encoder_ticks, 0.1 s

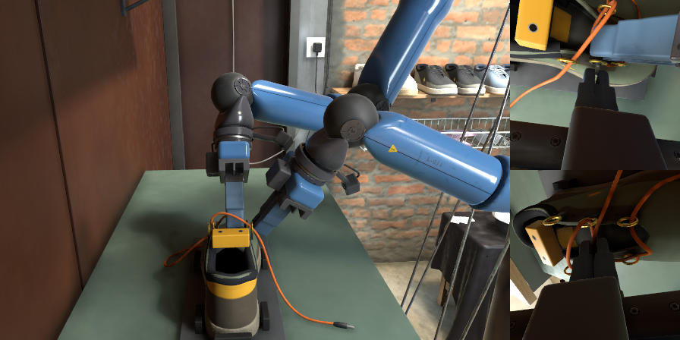R joints -21 26 80 30 -90 29, 566 84 122, 5 55 -84, -7 -83 -55, 6. L joints -11 -1 115 9 -80 13, 522 93 116, 51 -26 -82, -7 -96 26, 3. Torso joints 704. Base. Camera 622 698 431, -13 -93 -34, -99 14 0
1815,2343,2956,2387,1024,2382,6,1921,2034,3359,2151,1137,2191,3,704,0,0,2048

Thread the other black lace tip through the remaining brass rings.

1815,2343,2957,2387,1023,2382,21,1920,2034,3358,2150,1136,2192,0,704,0,0,2048
